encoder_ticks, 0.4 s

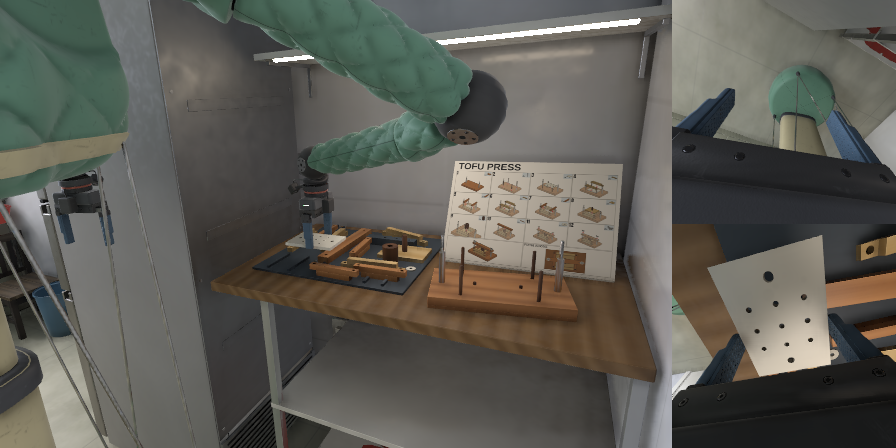R joints 43 52 -74 107 56 -77 -24, 633 -274 897, 1 0 -100, 98 -19 1, 98. L joints 24 61 -70 140 41 -86 74, 366 229 965, 0 0 -100, 0 -100 0, 110. Torso joints 946. Base. Camera -425 -631 1265, 92 27 -28, 26 -96 -5
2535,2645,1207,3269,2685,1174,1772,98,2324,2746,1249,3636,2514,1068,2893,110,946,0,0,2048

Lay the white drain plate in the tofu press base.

2523,2758,1230,3302,2733,1210,1687,88,2324,2746,1249,3635,2514,1068,2893,110,946,0,0,2048
